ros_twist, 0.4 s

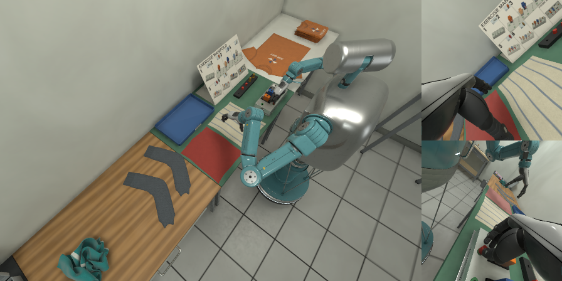R 340 -114 83, 2 8 -100, 26 96 8, 8, tips 15 35 124, 24 57 126, 6 58 126. L 425 259 158, 0 0 -100, -100 0 0, 96, tips 15 12 123, 21 -106 124, 4 -106 125. Base. Camera 141 807 1064, 31 -37 -87, -78 -62 -1

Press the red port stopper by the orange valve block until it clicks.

right_twist: {linear: {x: 0.001, y: 0.001, z: -0.001}, angular: {x: 0.00, y: 0.00, z: 0.00}}
right_gripper: {position: 0.003}
right_thumb: {thumb_x: 0.001, thumb_y: 0.007, thumb_z: -0.001}
right_index: {index_x: -0.001, index_y: -0.004, index_z: -0.001}
right_middle: {middle_x: 0.000, middle_y: -0.003, middle_z: -0.002}
left_twist: {linear: {x: 0.000, y: 0.000, z: 0.000}, angular: {x: 0.00, y: 0.00, z: 0.00}}
left_gripper: {position: 0.096}
left_thumb: {thumb_x: 0.000, thumb_y: 0.000, thumb_z: 0.000}
left_index: {index_x: 0.000, index_y: 0.000, index_z: 0.000}
left_middle: {middle_x: 0.000, middle_y: 0.000, middle_z: 0.000}
cmd_vel: {linear: {x: 0.000, y: 0.000}, angular: {z: 0.000}}
